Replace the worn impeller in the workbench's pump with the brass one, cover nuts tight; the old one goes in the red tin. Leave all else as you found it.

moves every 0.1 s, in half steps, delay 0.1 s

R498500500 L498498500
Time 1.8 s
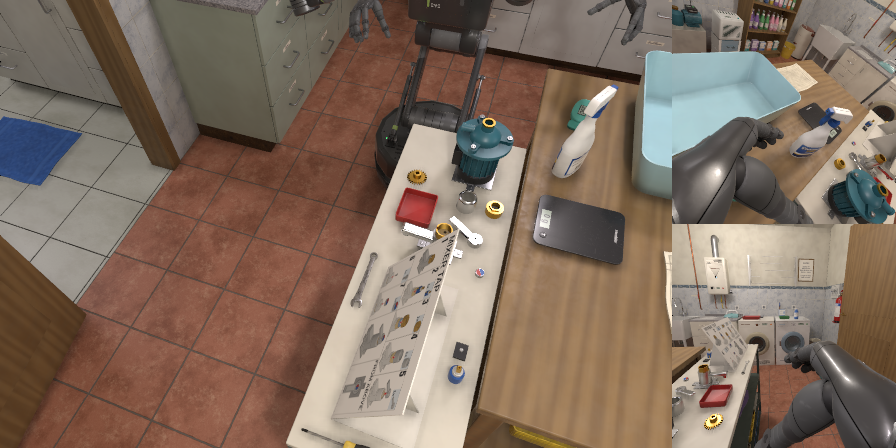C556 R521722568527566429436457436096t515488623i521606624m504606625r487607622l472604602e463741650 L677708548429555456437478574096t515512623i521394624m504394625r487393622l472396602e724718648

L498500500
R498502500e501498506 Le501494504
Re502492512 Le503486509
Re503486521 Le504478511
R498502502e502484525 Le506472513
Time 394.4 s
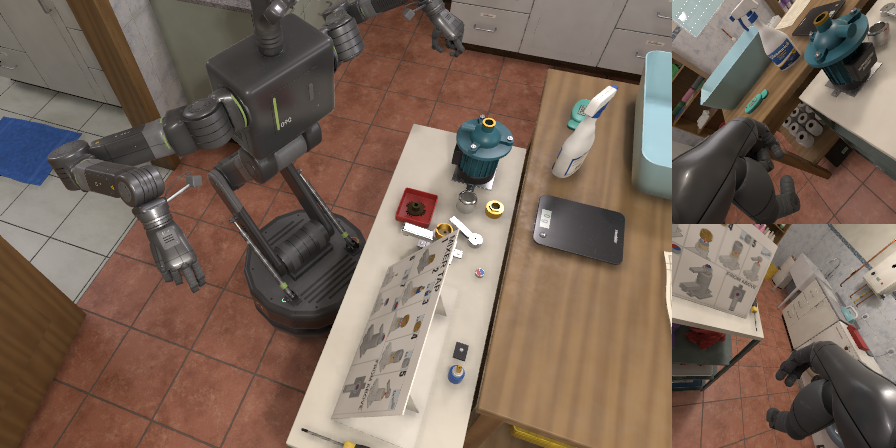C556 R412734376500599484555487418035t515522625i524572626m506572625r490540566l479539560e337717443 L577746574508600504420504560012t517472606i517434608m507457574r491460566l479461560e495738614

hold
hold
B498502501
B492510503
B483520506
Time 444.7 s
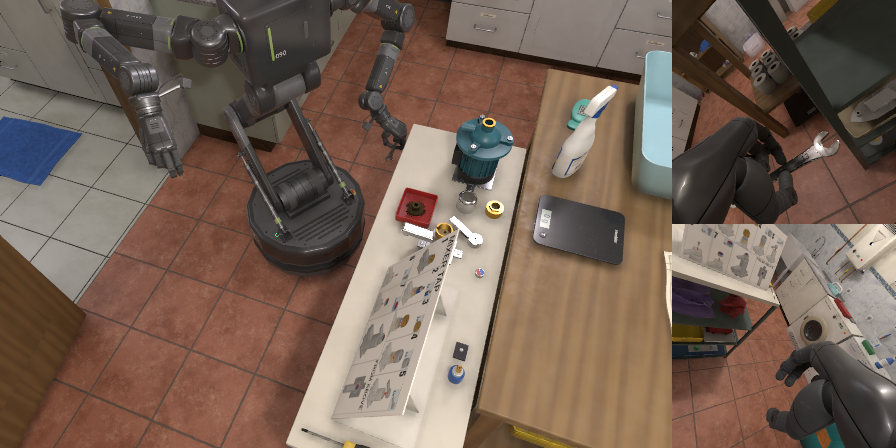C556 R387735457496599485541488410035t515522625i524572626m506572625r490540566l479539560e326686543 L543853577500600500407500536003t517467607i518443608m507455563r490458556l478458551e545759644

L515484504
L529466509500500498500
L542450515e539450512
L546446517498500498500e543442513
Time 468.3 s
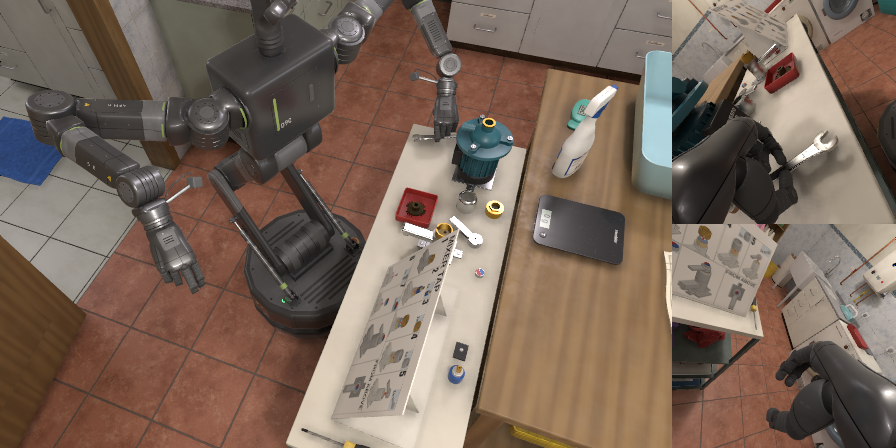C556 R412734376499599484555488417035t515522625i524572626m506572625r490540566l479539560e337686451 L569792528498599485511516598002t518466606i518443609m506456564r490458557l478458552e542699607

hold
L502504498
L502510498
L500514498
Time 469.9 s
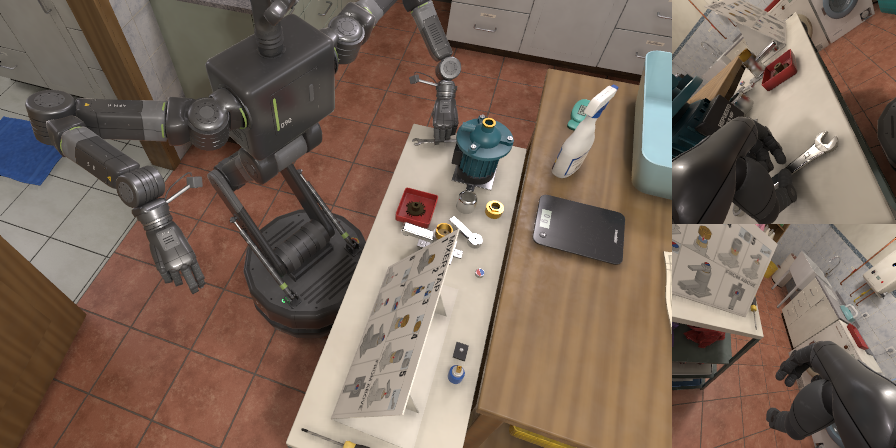C556 R412734376499599484555488417035t515522625i524572626m506572625r490540566l479539560e337686451 L569795528498599485511516598000t518464606i518441608m506457572r490460564l479461557e543701606

L500490498i499494500m500500501l500500501
L502488498m500500501l500499501
L502490498
Ll500499501
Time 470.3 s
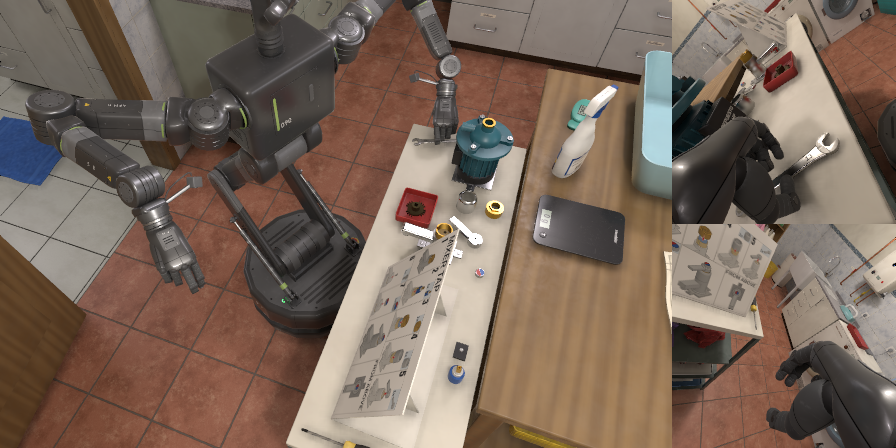C556 R412734376499599484555488417035t515522625i524572626m506572625r490540566l479539560e337686451 L569793528498599485511516598011t518472606i517434608m506457574r490460566l479461558e542700607

hold
Ll500500501
hold
L500500498500498500500
L500508498502490500500
L502516498506482499500
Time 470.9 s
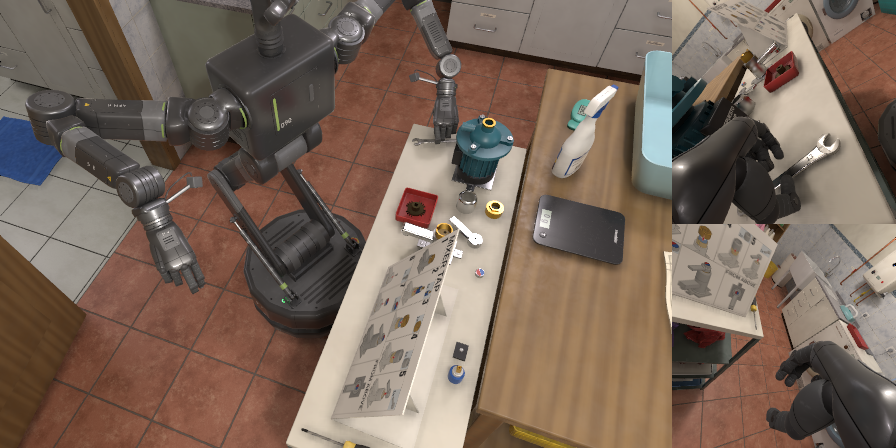C556 R412734376499599484555488417035t515522625i524572626m506572625r490540566l479539560e337686451 L569793528498599485510516598012t518472606i517434608m506457574r490460566l479461560e542700607

L500522498506482499500
L500520498504488499500
L500514498502494500500
L502506498
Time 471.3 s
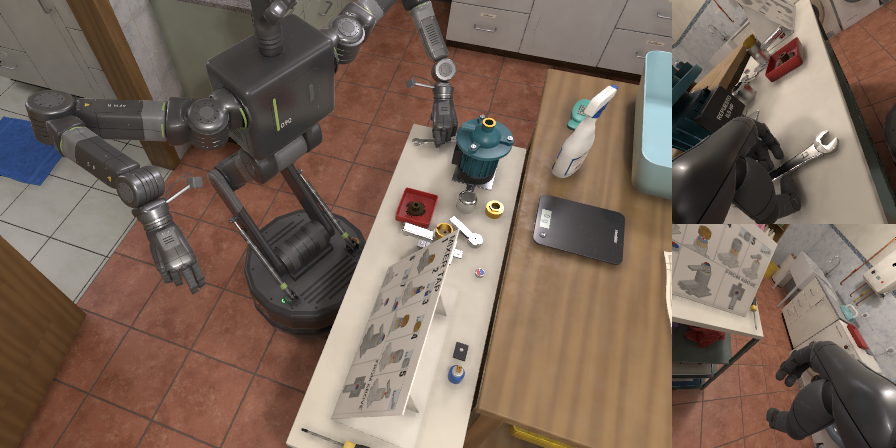C556 R412734376499599484555488417035t515522625i524572626m506572625r490540566l479539560e337686451 L569797529500599488500512599011t518472606i517434608m506457574r490460566l479461560e543700606

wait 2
Lt500498501i500503500
Lt500496501i501505500
Li501505500
Lt500497501i501505500
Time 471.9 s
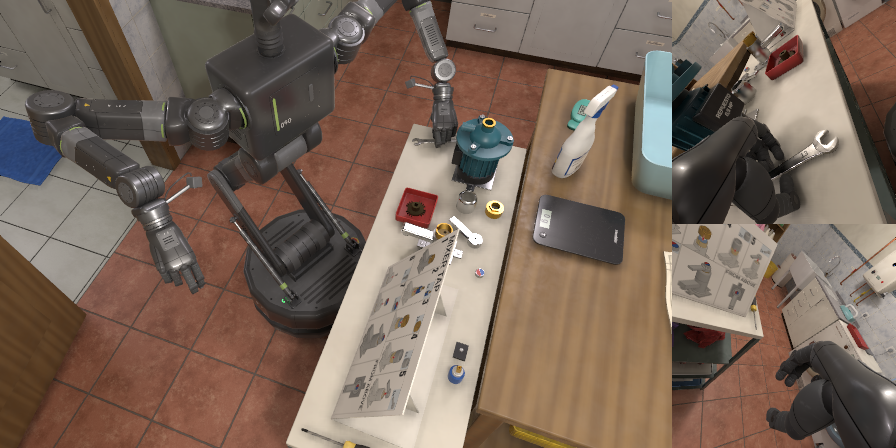C556 R411734376499599484555488417035t515522625i524572626m506572625r490540566l479539560e337686451 L569797529500599488500512599008t517470606i518437608m506457574r490460566l479461560e543700606

Li500505500
Lt500498501
Lt500500501i500501500
Lt501499499i501504498m500500499r500500499l500500499
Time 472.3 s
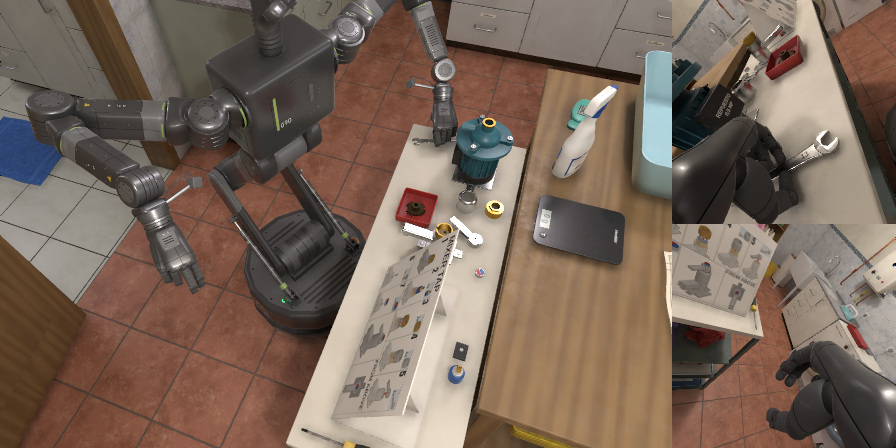C556 R411734376499599484555488417035t515522625i524572626m506572625r490540566l479539560e337686451 L569797529500599488500512599002t517467606i518442608m506457574r490460566l479461560e543700606

Lt501498499i501505498m500500498
Lt501497499i501505498r500500498l500499498
Lt500497499m500500498
hold
Lr500499499
hold
Ll501500499
L500498498m500500499
L500496498
L500494498
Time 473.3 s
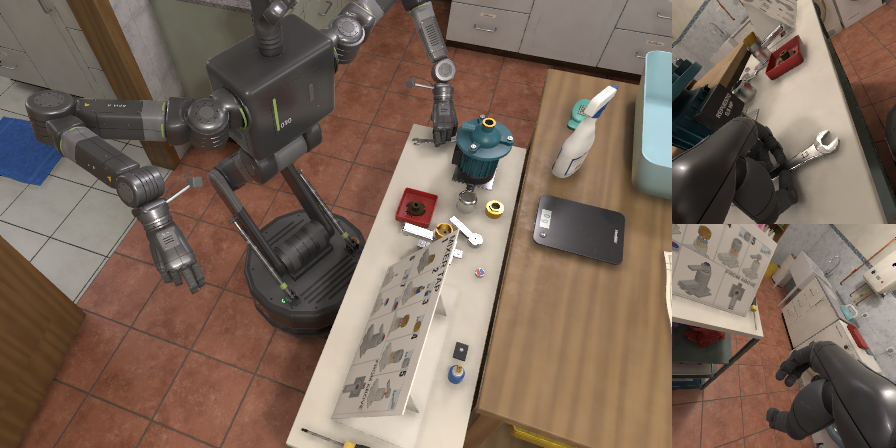C556 R411734376499599484555488417035t515522625i524572626m506572625r490540566l479539560e337686451 L569797529500599488500512599002t518466606i519442608m507457571r490459563l479460557e543700606

L502490498r499500499
L500486498
L500482498
L500478498
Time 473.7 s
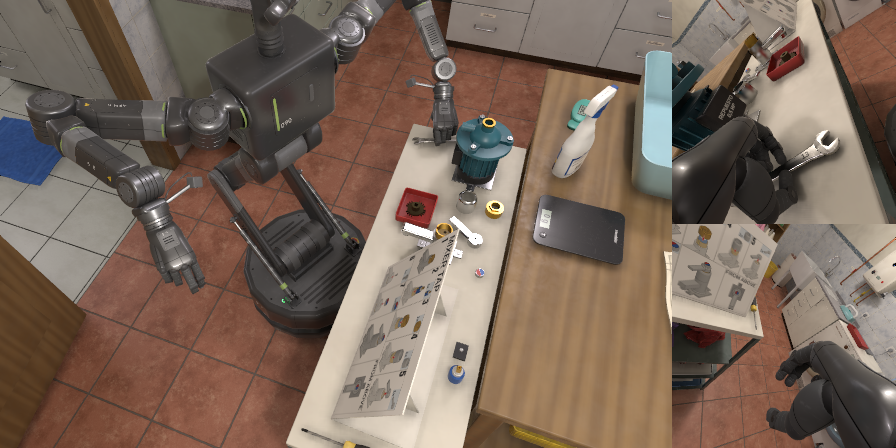C556 R412734376499599484555488417035t515522625i524572626m506572625r490540566l479539560e337686451 L570795528500599488500512599002t518466606i519442609m507457570r490459562l479460557e543699606

L500480498
L500486498
Lm500500499
Ll500500499
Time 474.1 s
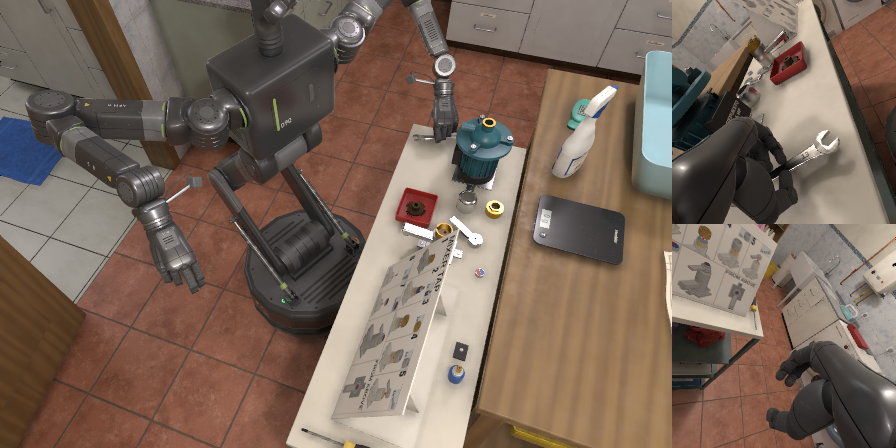C556 R411734376499599484555488417035t515522625i524572626m506572625r490540566l479539560e337686451 L569792528500599488500512599002t518466606i519442609m507457570r490459562l479460557e541697607

hold
L502494498
L502472498
L500444498
L500420498
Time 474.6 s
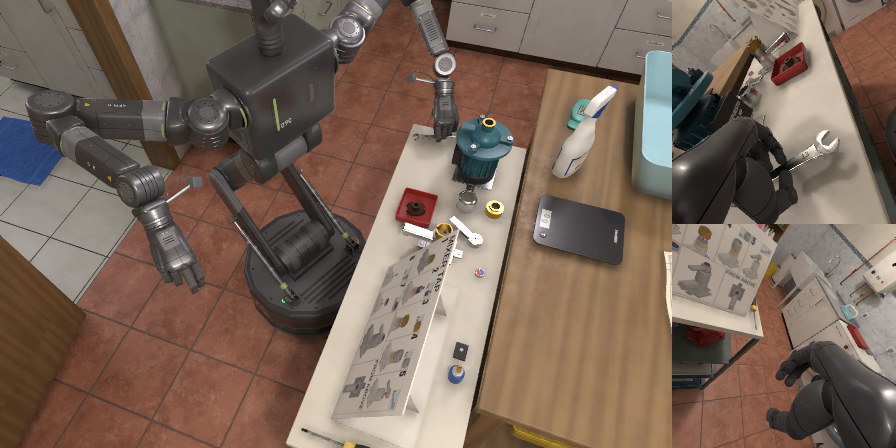C556 R412734376499599484555488417035t515522625i524572626m506572625r490540566l479539560e337686451 L570791528500599488500512599002t518466606i519442609m507457569r490459562l479460556e541696607

L500406498
L500398498
L500398498
L502396498e456462511
